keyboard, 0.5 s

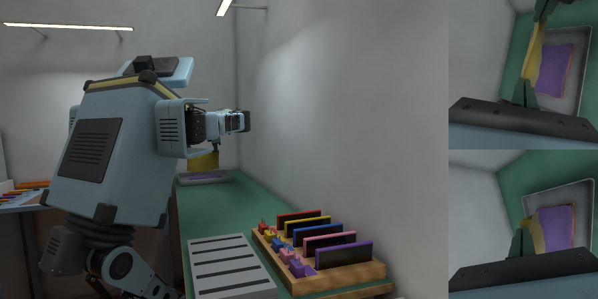R -59 200 1472, -1 85 52, 19 51 -84, 2. L -200 199 1446, 33 77 54, 19 51 -84, 2. Base. Camera 1176, 0 13 99, 100 3 0

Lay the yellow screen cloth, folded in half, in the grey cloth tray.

R> a5 f8 w23 i4 j1 x1 L> a5 f8 w23 i4 j1
